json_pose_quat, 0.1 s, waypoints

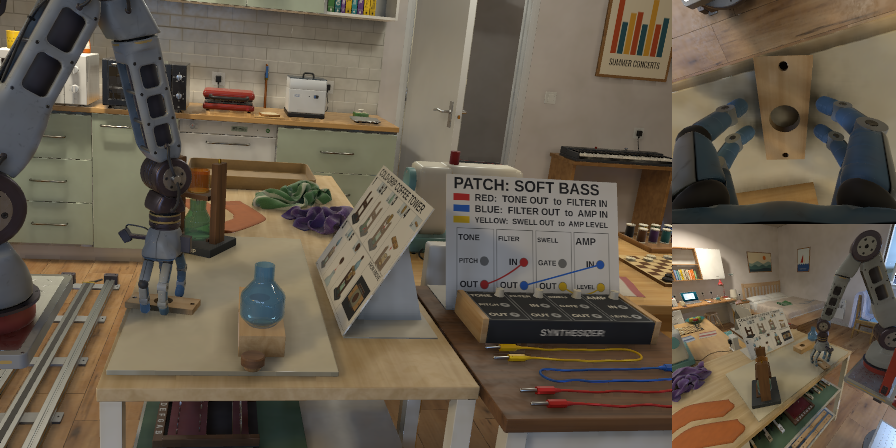R 576 156 28, -1 0 -100, 26 97 0, 75, tips 18 -48 146, 18 44 146, -18 45 146, -18 -45 147. Base. Camera 663 -1099 547, 19 95 -27, 98 -17 8
{"arm": {"position": [0.576, 0.156, 0.028], "rotation": [0.003, -0.129, -0.992, 0.002], "gripper": 0.075, "thumb": [0.018, -0.048, 0.146], "index": [0.018, 0.044, 0.146], "middle": [-0.018, 0.045, 0.146], "ring": [-0.018, -0.045, 0.147]}, "base": [0.000, 0.000, 0.000]}

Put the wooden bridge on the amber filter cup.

{"arm": {"position": [0.576, 0.156, 0.026], "rotation": [0.003, -0.129, -0.992, 0.001], "gripper": 0.055, "thumb": [0.018, -0.038, 0.146], "index": [0.018, 0.030, 0.146], "middle": [-0.018, 0.030, 0.146], "ring": [-0.018, -0.030, 0.147]}}
